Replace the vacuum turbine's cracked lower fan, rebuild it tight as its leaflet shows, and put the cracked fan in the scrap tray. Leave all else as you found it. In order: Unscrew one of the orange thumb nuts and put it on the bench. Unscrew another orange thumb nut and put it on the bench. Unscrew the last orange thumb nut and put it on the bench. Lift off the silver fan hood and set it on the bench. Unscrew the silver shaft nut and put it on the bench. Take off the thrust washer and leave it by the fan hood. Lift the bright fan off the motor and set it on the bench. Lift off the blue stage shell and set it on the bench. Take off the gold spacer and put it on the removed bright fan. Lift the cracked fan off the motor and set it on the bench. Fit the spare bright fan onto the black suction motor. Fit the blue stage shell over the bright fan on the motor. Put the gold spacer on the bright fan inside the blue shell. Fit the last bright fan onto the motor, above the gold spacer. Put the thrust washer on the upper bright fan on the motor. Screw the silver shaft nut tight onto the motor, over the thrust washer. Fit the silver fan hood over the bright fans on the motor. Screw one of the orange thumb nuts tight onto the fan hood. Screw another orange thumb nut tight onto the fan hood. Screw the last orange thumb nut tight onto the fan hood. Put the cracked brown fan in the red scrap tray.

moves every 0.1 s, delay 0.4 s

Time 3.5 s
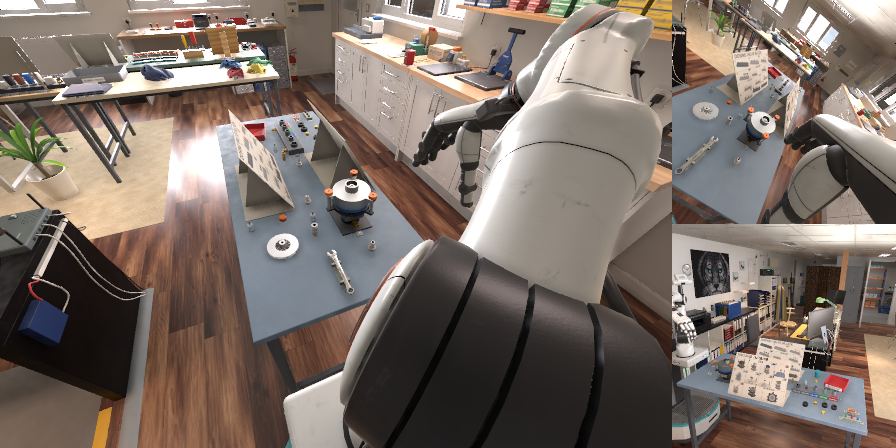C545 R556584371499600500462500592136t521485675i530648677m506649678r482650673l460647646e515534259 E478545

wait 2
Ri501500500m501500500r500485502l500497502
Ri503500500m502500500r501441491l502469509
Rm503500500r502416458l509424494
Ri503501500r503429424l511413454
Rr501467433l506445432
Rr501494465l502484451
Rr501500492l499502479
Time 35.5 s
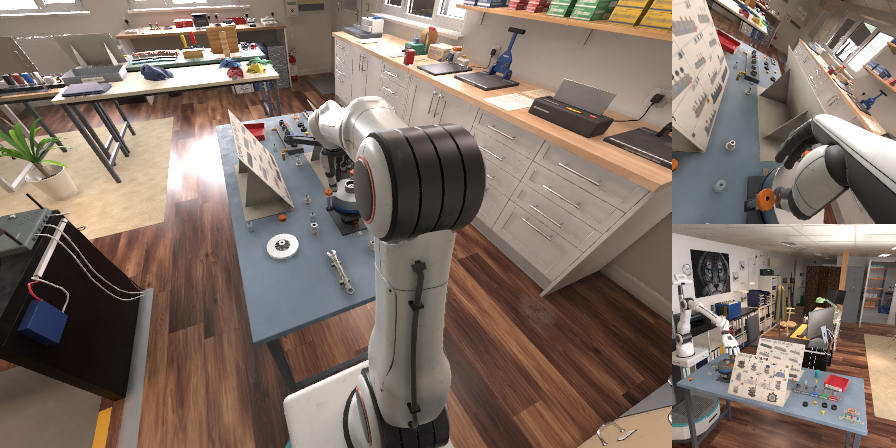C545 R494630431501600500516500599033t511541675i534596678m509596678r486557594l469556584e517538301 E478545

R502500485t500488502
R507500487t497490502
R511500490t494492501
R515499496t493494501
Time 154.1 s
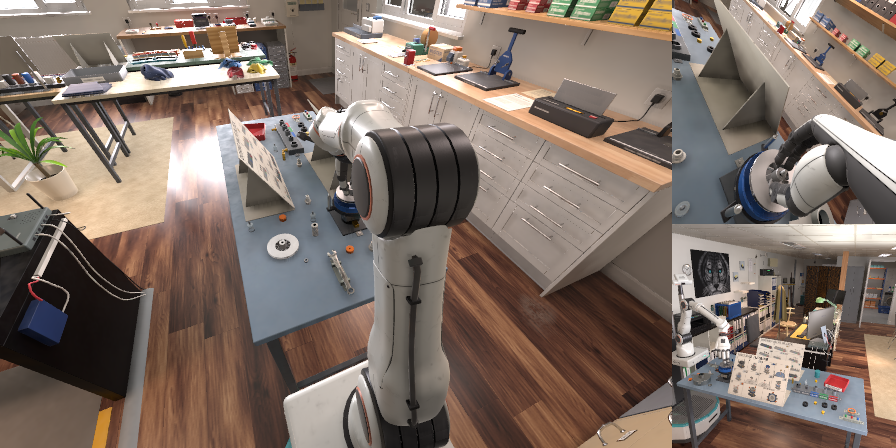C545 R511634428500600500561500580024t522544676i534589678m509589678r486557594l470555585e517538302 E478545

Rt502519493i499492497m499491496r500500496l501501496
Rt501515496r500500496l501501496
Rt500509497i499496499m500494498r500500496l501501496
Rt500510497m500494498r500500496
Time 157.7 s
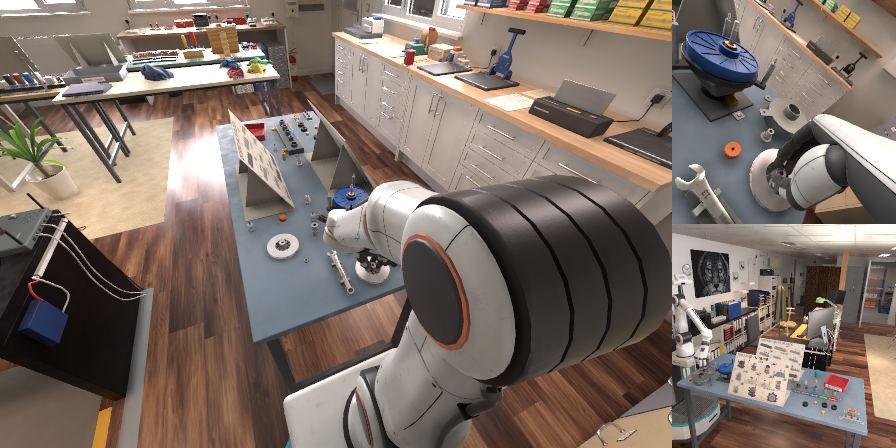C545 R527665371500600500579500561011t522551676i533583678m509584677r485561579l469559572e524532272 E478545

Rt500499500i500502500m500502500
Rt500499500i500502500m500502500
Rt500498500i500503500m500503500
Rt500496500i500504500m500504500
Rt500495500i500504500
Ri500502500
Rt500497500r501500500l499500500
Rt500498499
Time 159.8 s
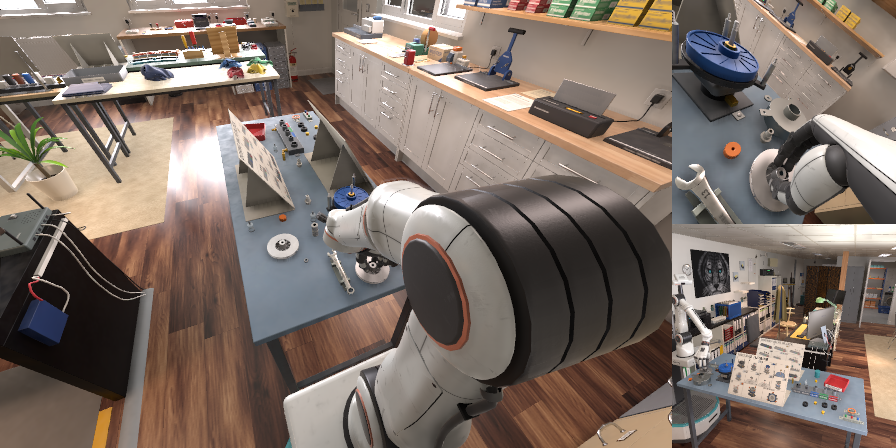C545 R527665371500600500579500561021t522546675i533588677m509590678r486561579l468559572e524532272 E478545

R499475506i500512500r500496506l501497508
R498473512500499500500t500492500i500506500r500499507l501500505
R495471522500497500500t500497500r500499506l501500505
R492468530500496500500r500500506l501500502
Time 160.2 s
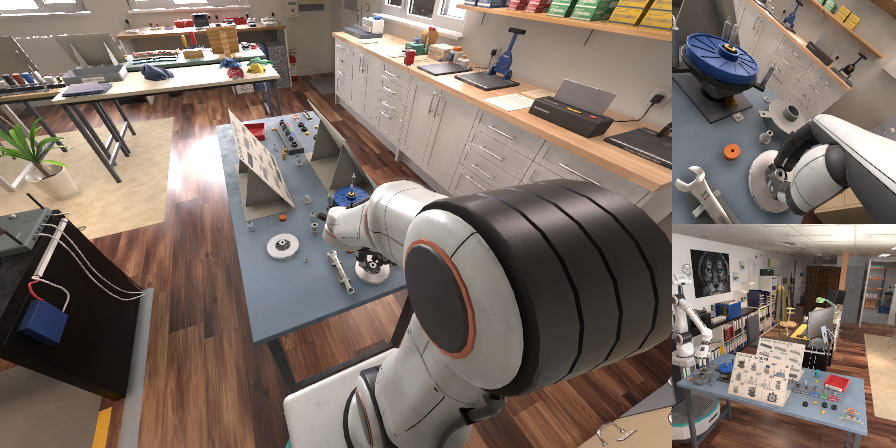C545 R526662371500600500579500562032t522541676i533594677m509595678r486559584l469558576e525532269 E478545

R490464536499495500500r500500503l500500502
R490460540500495500500r500500503l500499502
R490460540500495500500
R490461541501494500500l501499501
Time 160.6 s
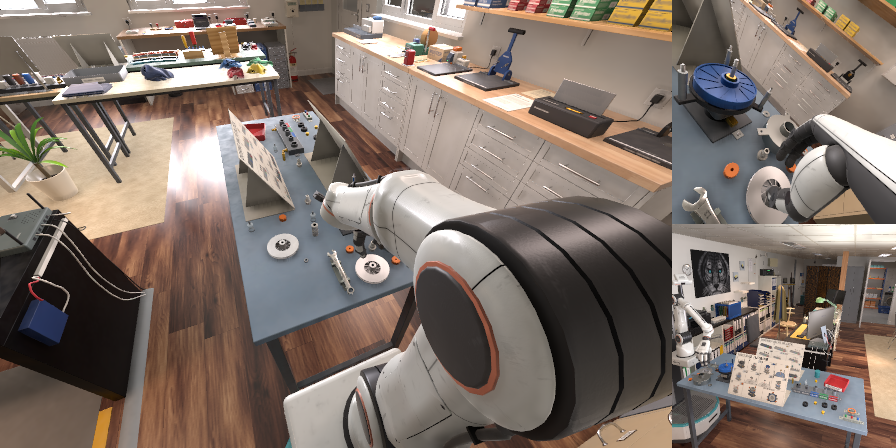C545 R524649380500600500577500564046t521533676i534600678m509600678r486557591l469557582e525532269 E478545

R489467544501494500500l501500501
R488472548501494500500l501500501
R488480549501494500500
R488487546501494500500
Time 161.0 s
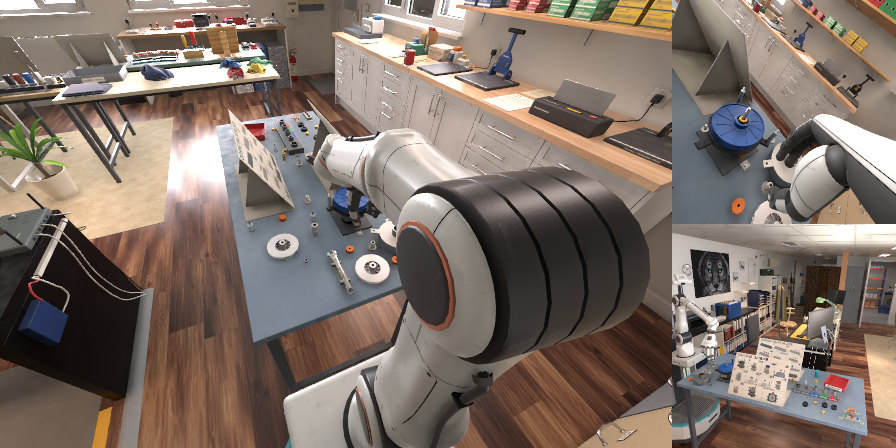C545 R519632398500600499571500571046t522533676i534600678m509600678r486557594l469556584e523533277 E478545

R490495538501495500500
R492501529502496501500
R496510518502497501500
R498519509
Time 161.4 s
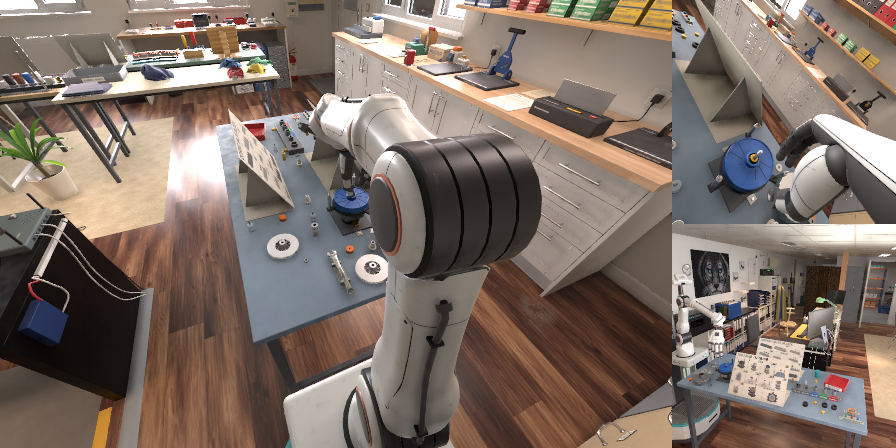C545 R514622419501600498564501577046t522533676i534600678m509600678r486557594l470556585e519535293 E478545

R499525503
R500527499
R500525498
R500523498
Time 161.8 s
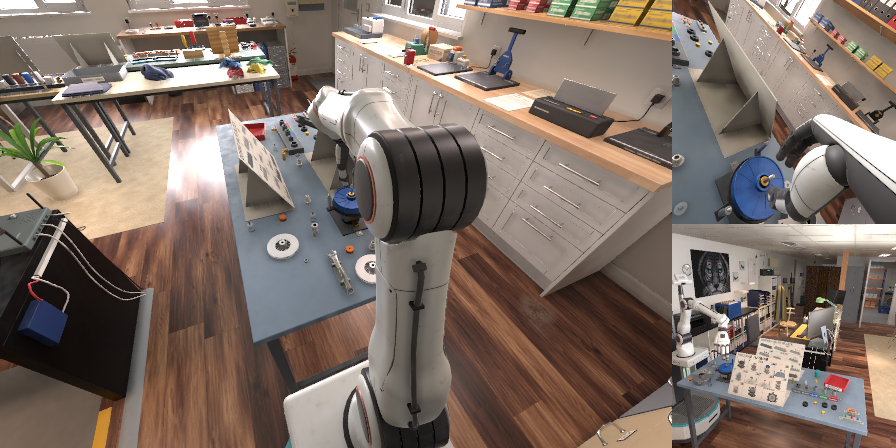C545 R511626428500600499561501580046t522533676i534600678m509600678r486557594l470556585e517538302 E478545

R500518499
R501511499
R501504499
hold
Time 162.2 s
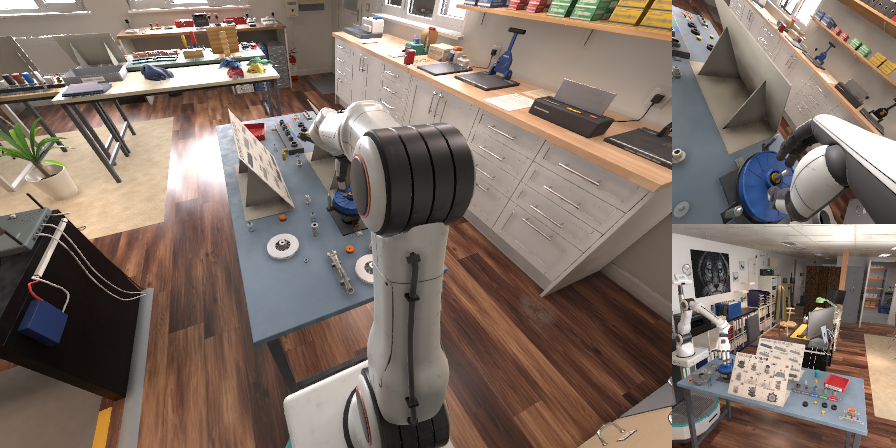C545 R511638428500600499561500579046t522533676i534600678m509600678r486557594l470556585e517539304 E478545

hold
hold
hold
hold
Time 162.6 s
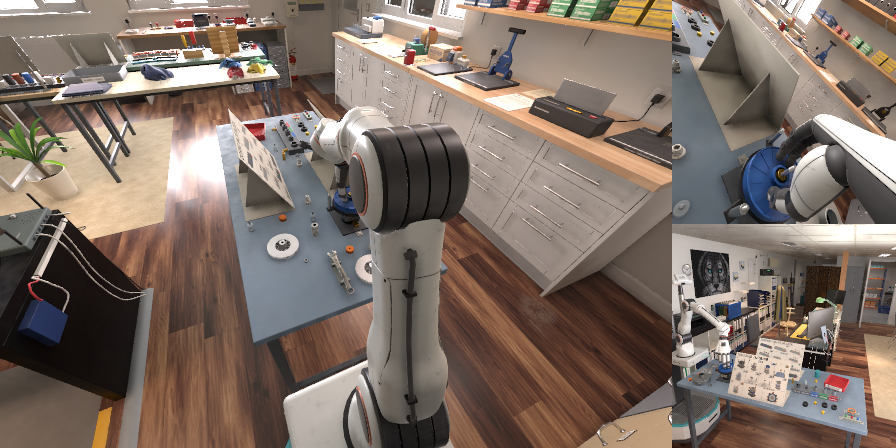C545 R511641428500600500561500579046t522533676i534600678m509600678r486557594l470556585e516539305 E478545

R501498498
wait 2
R500499499
hold
Rt500504500i500497500m500496500
hold
Ri500497500m500496500
Rt500503500i500497500m500496500
Ri500497500m500496500
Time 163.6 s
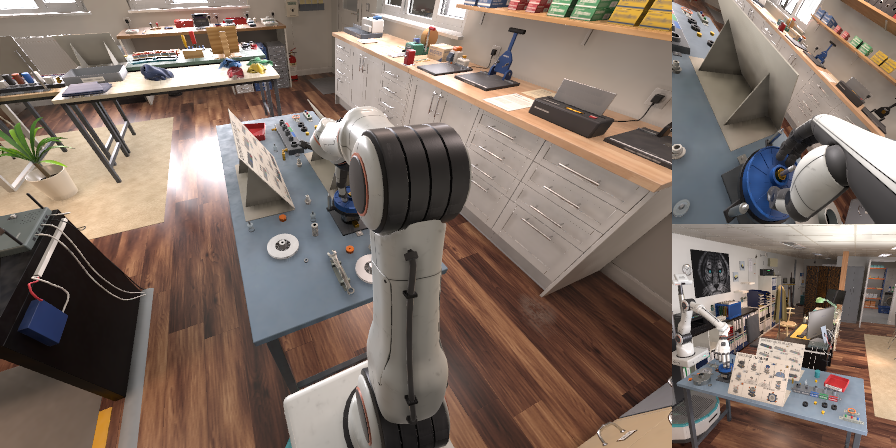C545 R511641428500600500561500579044t522534676i534600678m509599678r486557594l470556585e516539305 E478545

Rt500503500i500497500m500496500
Rt500503500i500497500m500496500
Rt499503500i500497500m500496500
Rt499498500i500497500m500501500
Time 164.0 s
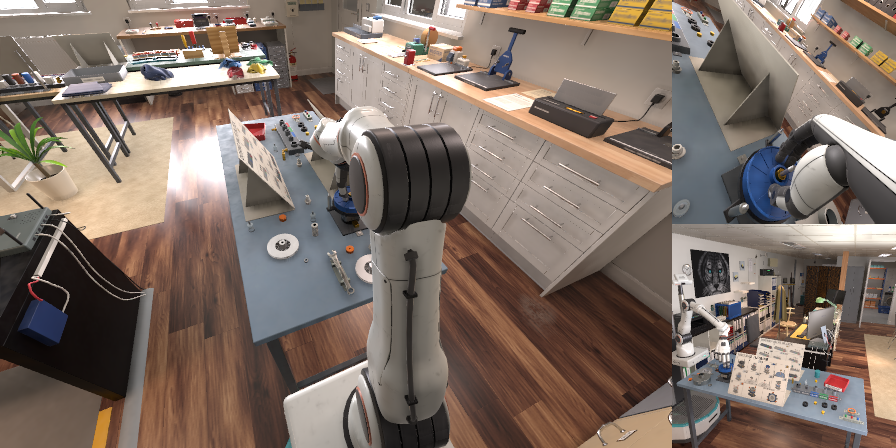C545 R511641428500600500561500579035t522538676i533595678m509593678r486557594l470556585e516539305 E478545

Ri500497501
Ri500497501
Ri500496500
Ri500493499
hold
Rt501506499i499497499m500497499r500500499l500500499
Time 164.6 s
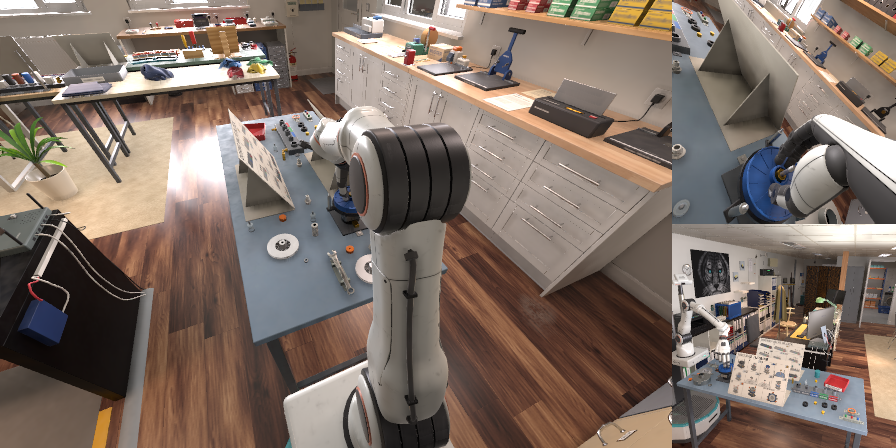C545 R511640428500600500561500579033t521538676i534591678m509593678r486557594l470556585e516539305 E478545

Rt501511498i499496498m500495498r500500496l501500496
hold
Rt501511498i499494498m500496499r500500496l501501496
Rt501512497i499493498m500495498r500500496l501501496
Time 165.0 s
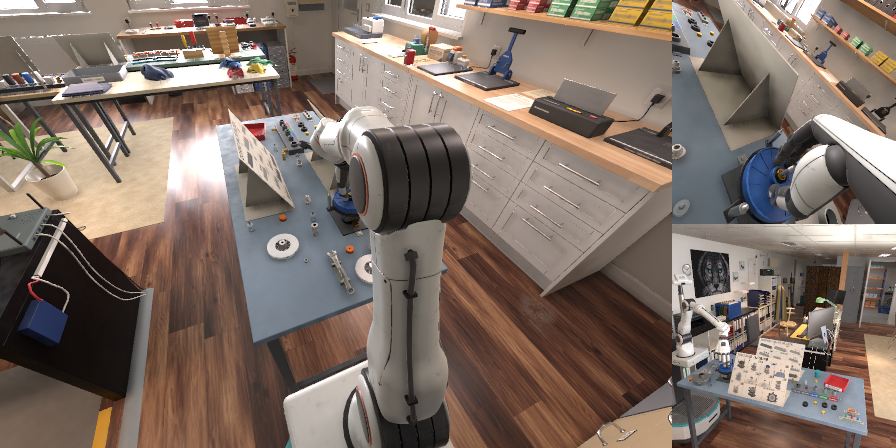C545 R511641428500600500561500579031t521537676i534587678m509593678r486557594l470556585e516539305 E478545

Rt501514497i499492498m500494498r500500496
Rr500501496l500501497
R501494499t501514497i498491498r500501496l500501497
R501484499m499493498r500501496l500501497
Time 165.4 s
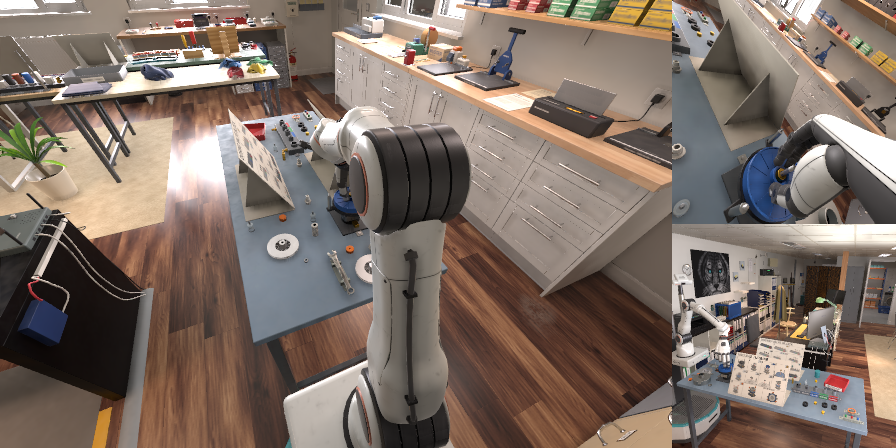C545 R511641428500600500561500579028t521540676i534587678m509591677r486557590l470556580e516539305 E478545

R500475499
R500470499r499501497l500501497
R500468499t502516496
R501467499t502518495i499491497m500493497r499502498l500501498
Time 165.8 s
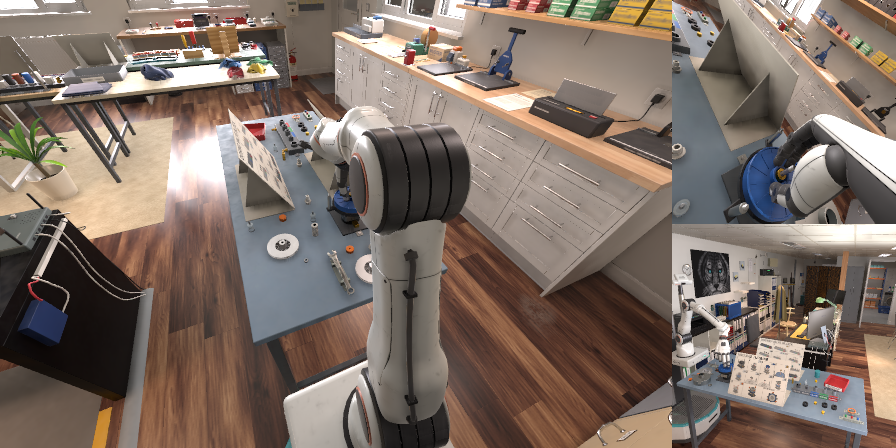C545 R511639428500600500561500579027t521540676i534586678m509590677r486557584l470558576e517539304 E478545

R500469498t502521494i499489496m500492497r500502498
R499473495m500491497
R496479489t502521494r500502499
R492488481
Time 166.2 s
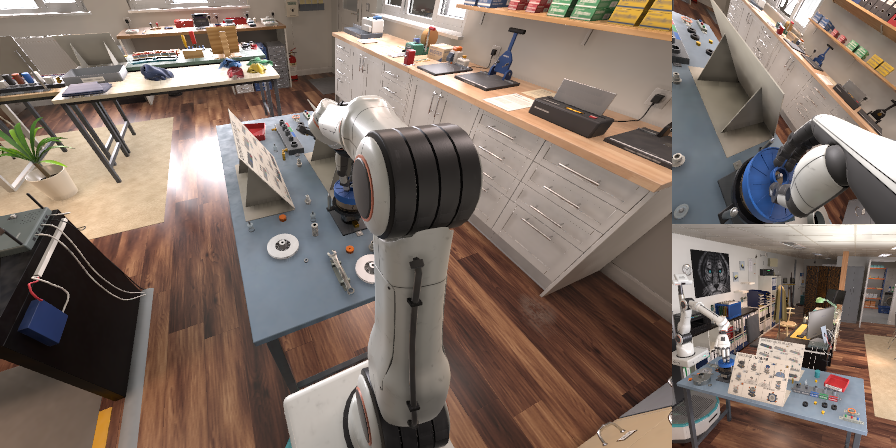C545 R511626428500600500561500579027t521540676i533586678m508590677r486558581l469559573e517537300 E478545

R487495470
R482499460
R479503453
R478510449
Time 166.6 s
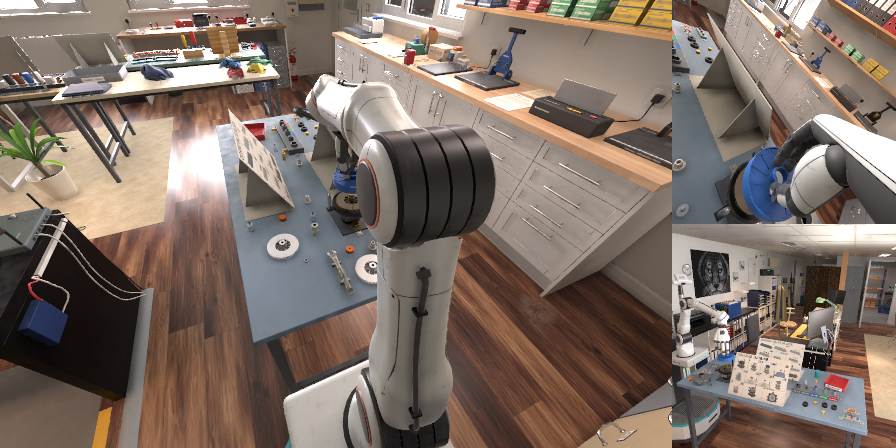C545 R510616425500600500561500579026t521541676i534585678m509590677r486560580l469559572e518536295 E478545

R478519450
R478529453
R479535455
R480537455
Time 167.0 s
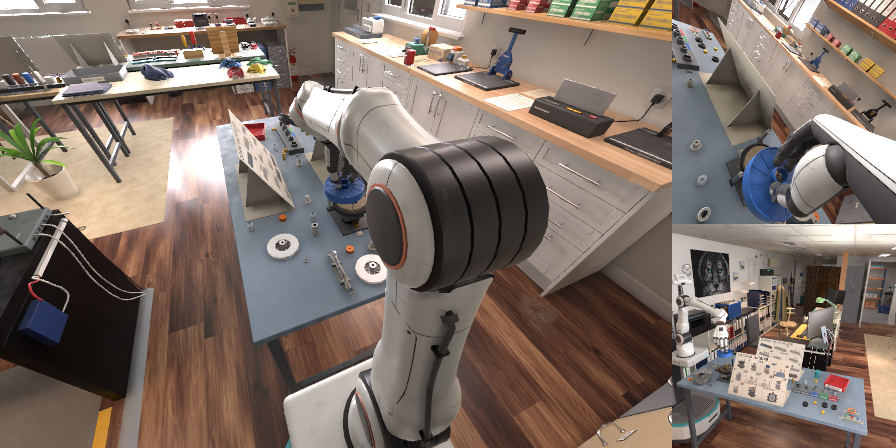C545 R502617407500600501561499579025t521541676i534585678m509590677r486561580l469559572e521533280 E478545

R480538454
R480537456
R480536456
R481535458
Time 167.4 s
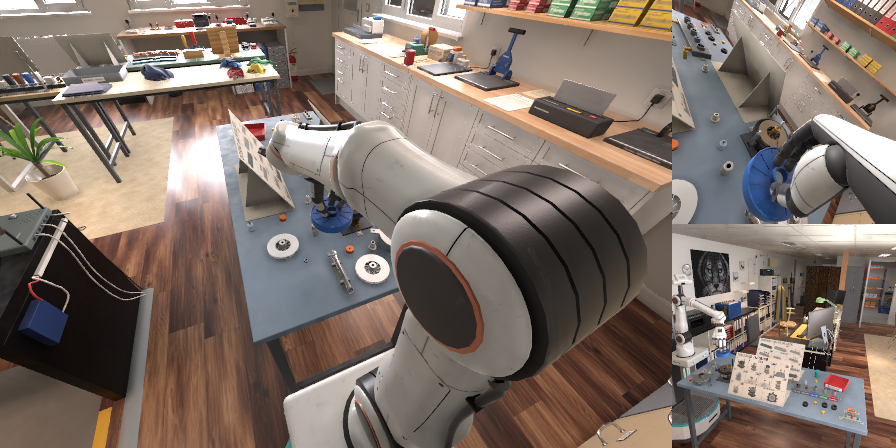C545 R492630387501600501561499579025t521541676i534585678m509590677r486561580l469559572e524532271 E478545

R484533463
R488526473
R492523482
R496520491
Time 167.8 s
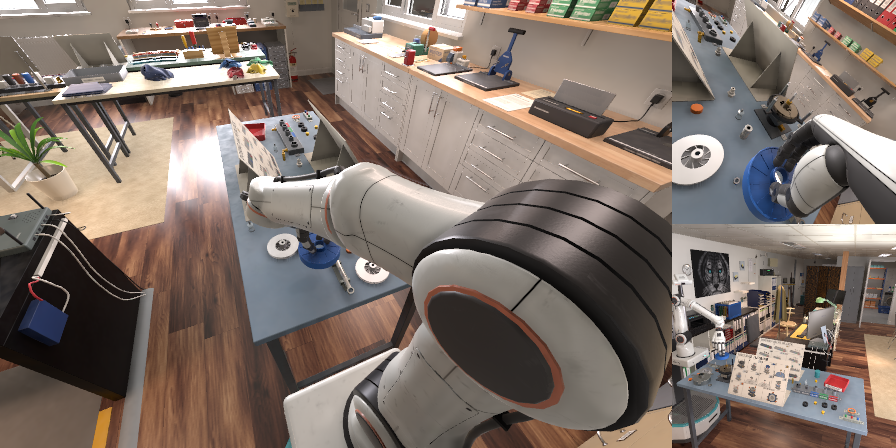C545 R484646368501600501561498579025t521541676i534585678m509590677r486561580l469559572e526532269 E478545

R499517497
R501513500
R501508500
hold
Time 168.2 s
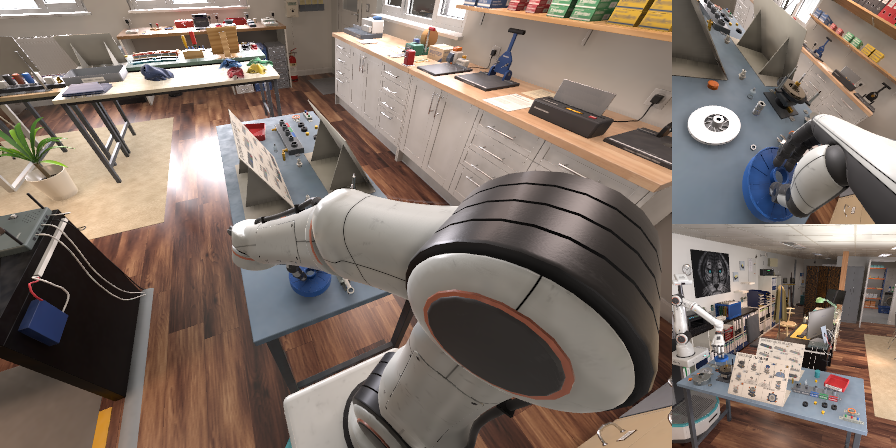C545 R479657357501600501561499579025t521541676i534585678m509590677r486561580l469559572e524532272 E478545

hold
Rt503521494m500490496
hold
Rt501511498i499495499m500495498
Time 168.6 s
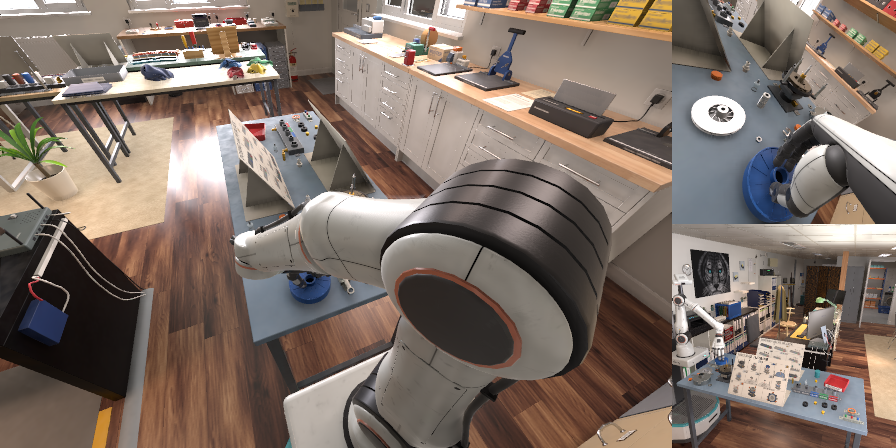C545 R479662357501600500561500579025t521541676i534585678m509590677r486561580l469559572e522532274 E478545

Rt499500500i499500500m499500500
Rt500499500i500501500m500501500
Rt500499500i500501500m500502500
Rt500498500i500502500m500502500
Rt500498500i500503500m500503500
Rt501491500i500514500m500508500r500497504l501498505
R501500500t501489500m500508500r500495505l500498505
Rt501489500i499510500r500498508l501497508
Rt501493500r500499505l501498506
Rr500500504l500500504
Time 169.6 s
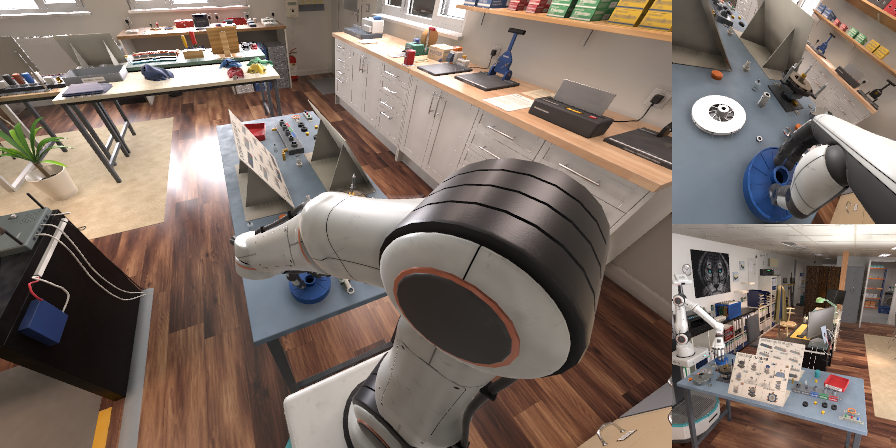C545 R479662357501600500561500579033t520538676i534589678m508594677r486561580l469559572e522532274 E478545

Rr500500503l500500503
R501499500t500504500i500499500r500500505l501500503
R501497500t500512499i500495499m500496499r500500502l501500501
Rt501521497i499491498m500492498r500501497l501501497
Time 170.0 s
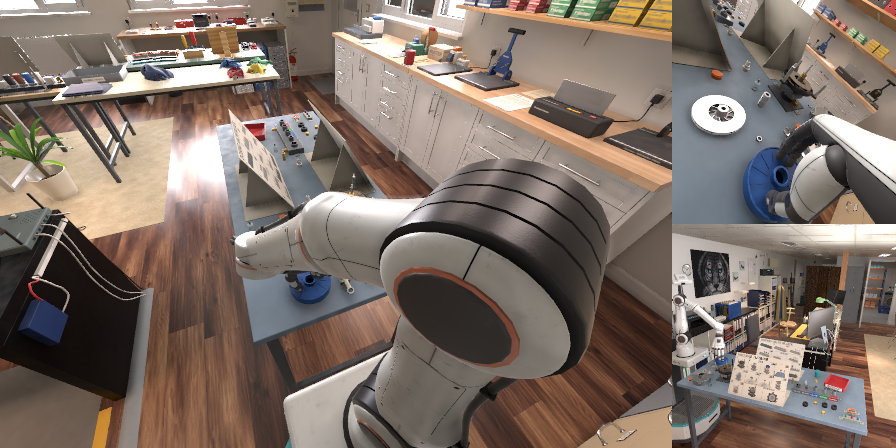C545 R479662357501600500561500579054t522526676i534601678m508601678r486557588l470556581e522532274 E478545

R500498500t501522496i499490498m500491497r500500496
Rt499495501i500505501m501504501r500500503l500499502
Rt499487503m501508502r500500503l500500502
Rt498483503i501509502m500509503r500500503l500500503
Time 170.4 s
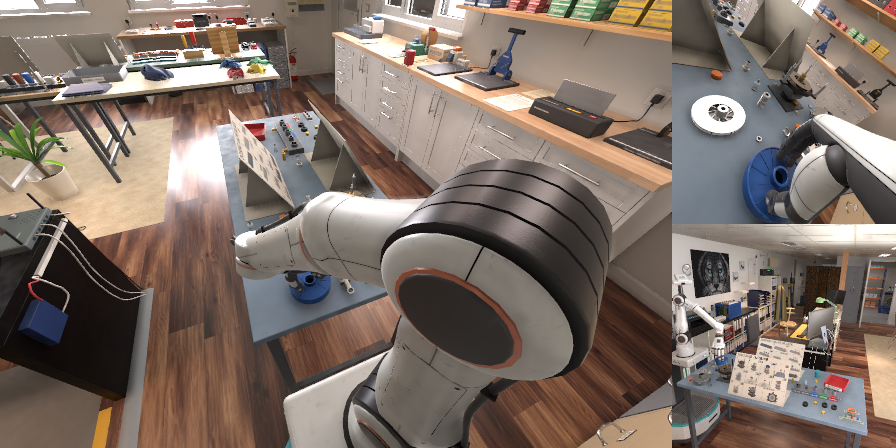C545 R479662357501600500561500579045t522533676i533598677m508599677r486557592l470556583e522532274 E478545

Rt500494501i501503500m500503501r500500502l500500502
R501500500t500499500
R501501500m500499500
hold
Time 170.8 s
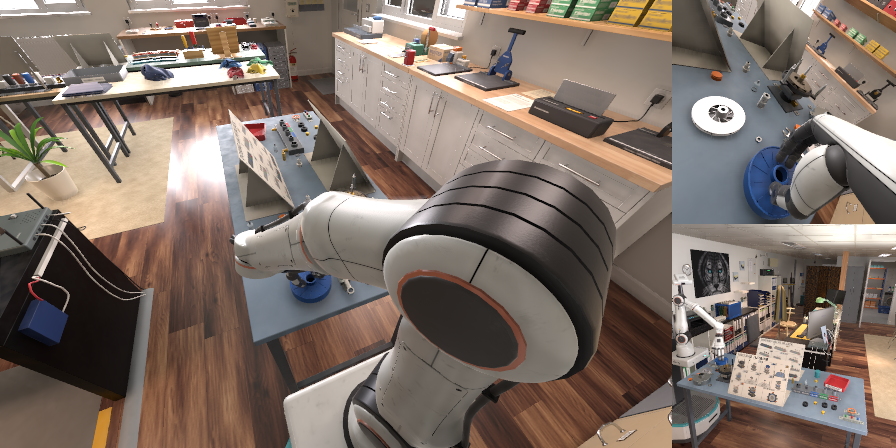C545 R479661357501600500561500579046t521534676i533600678m509601677r486557592l470556583e522532274 E478545

Rt500501500m500499500
hold
hold
R501491500
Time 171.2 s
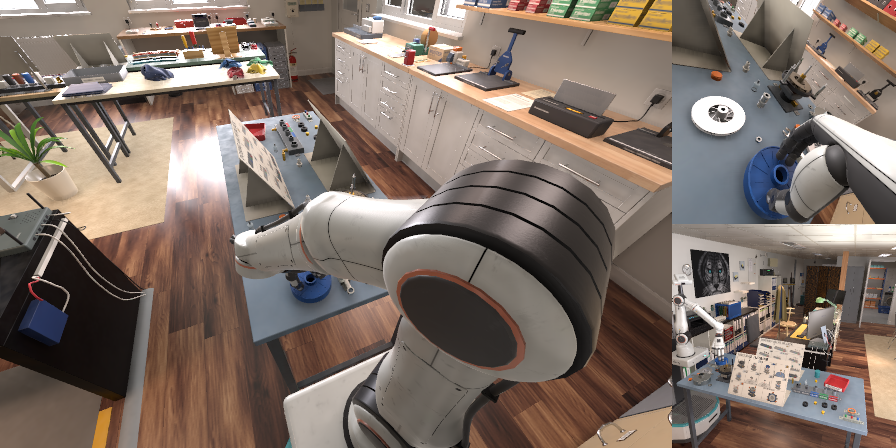C545 R479662357501600500561500579051t521530677i534602678m509602678r486557594l469556585e522532274 E478545

R501482501
R503480506
R506482513
R511482523
R516479533
